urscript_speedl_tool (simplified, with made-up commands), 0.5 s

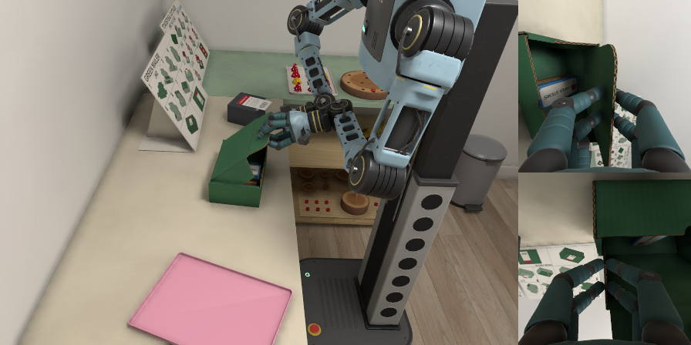R 35 677 1115, -88 48 5, -7 -3 -100, 1, tips 19 -8 130, 19 10 130, -19 10 130, -19 -8 130. L 40 608 988, -94 35 5, -35 -94 2, 0, tips 19 7 130, 19 -6 130, -19 -7 129, -19 7 128. Base. Camera 1558, 3 60 80, 100 -5 0

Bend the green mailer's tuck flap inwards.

right: speedl(in_tool([-0.077, -0.129, 0.042, -0.19, 0.55, -0.04]), a=5)
right: rq_move(181)
right: set_thumb([0.000, -0.036, 0.003])
right: set_index([0.000, 0.031, 0.002])
right: set_middle([0.000, 0.031, 0.003])
right: set_ring([0.000, -0.034, 0.003])
left: speedl(in_tool([-0.001, 0.000, -0.001, 0.00, 0.00, 0.00]), a=5)
left: rq_move(255)
left: set_thumb([0.000, 0.000, 0.000])
left: set_index([0.000, 0.000, 0.000])
left: set_middle([0.000, 0.000, 0.000])
left: set_ring([0.000, 0.000, 0.000])
set_base([0.000, 0.000, 0.000])
